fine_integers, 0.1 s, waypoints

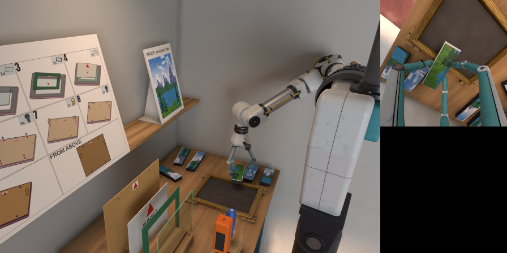R 401 -415 65, 0 -1 -100, 95 32 0, 47, tips 0 -36 199, 22 16 198, -21 16 198. Base. Camera -25 639 775, 50 -77 -40, -83 -56 3
40105,-41476,6526,18336,25424,-64,4673,0,-3619,19910,2185,1594,19817,-2060,1596,19789,0,0,0

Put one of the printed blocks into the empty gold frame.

36804,-37415,6541,19192,24823,-39,3193,0,-2229,19630,1812,814,19638,-1543,586,19576,-20,5,-5
